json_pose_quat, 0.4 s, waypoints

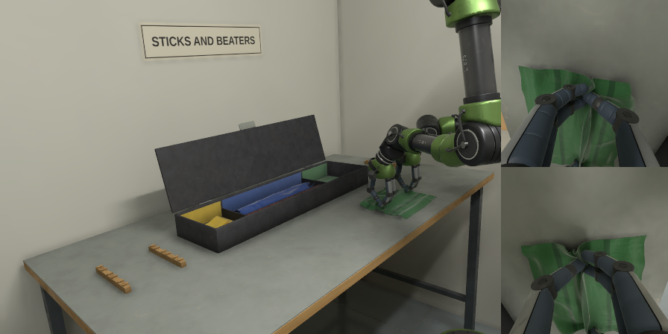R 362 -104 829, 0 0 -100, -100 -2 0, 0, tips 0 -7 145, 12 4 146, -12 4 147. L 358 90 829, 0 0 -100, 100 2 0, 0, tips 0 7 145, 12 -3 146, -12 -4 146. Base. Camera -291 1261 1295, 72 -65 -24, -68 -72 -8
{"right": {"position": [0.362, -0.104, 0.829], "rotation": [0.000, -0.713, 0.702, 0.000], "gripper": 0.000, "thumb": [0.000, -0.007, 0.145], "index": [0.012, 0.004, 0.146], "middle": [-0.012, 0.004, 0.147]}, "left": {"position": [0.358, 0.090, 0.829], "rotation": [0.002, 0.701, 0.713, 0.000], "gripper": 0.000, "thumb": [0.000, 0.007, 0.145], "index": [0.012, -0.003, 0.146], "middle": [-0.012, -0.004, 0.146]}, "base": [0.000, 0.000, 0.000]}

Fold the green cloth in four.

{"right": {"position": [0.362, -0.105, 0.847], "rotation": [0.000, -0.712, 0.702, 0.000], "thumb": [0.000, 0.023, 0.126], "index": [0.012, -0.017, 0.134], "middle": [-0.012, -0.020, 0.133]}, "left": {"position": [0.358, 0.091, 0.847], "rotation": [0.001, 0.701, 0.714, 0.000], "thumb": [0.000, -0.021, 0.127], "index": [0.012, 0.018, 0.134], "middle": [-0.012, 0.018, 0.134]}}
